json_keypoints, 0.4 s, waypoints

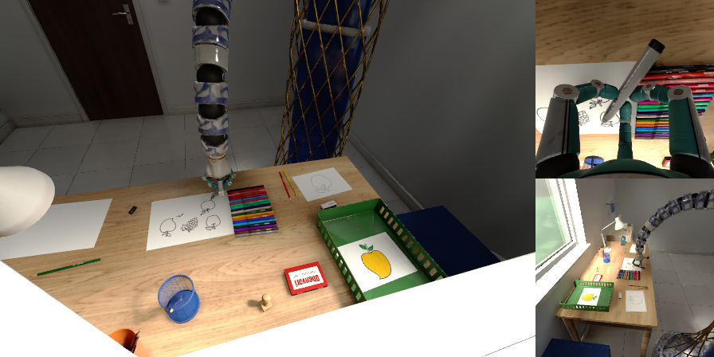R 739 -61 44, 1 0 -100, -21 98 0, 16, tips 0 -19 132, 12 8 131, -12 8 131. Camera 1209 386 686, -65 -35 -68, -50 86 4
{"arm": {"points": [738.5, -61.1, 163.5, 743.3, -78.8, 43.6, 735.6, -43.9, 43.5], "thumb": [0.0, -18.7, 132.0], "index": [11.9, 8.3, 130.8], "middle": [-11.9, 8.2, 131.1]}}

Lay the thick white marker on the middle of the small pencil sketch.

{"arm": {"points": [631.6, 58.4, 163.8, 634.8, 48.6, 43.7, 628.3, 69.0, 43.8], "thumb": [0.0, -13.2, 129.5], "index": [10.9, 3.3, 128.8], "middle": [-10.9, 3.2, 129.1]}}
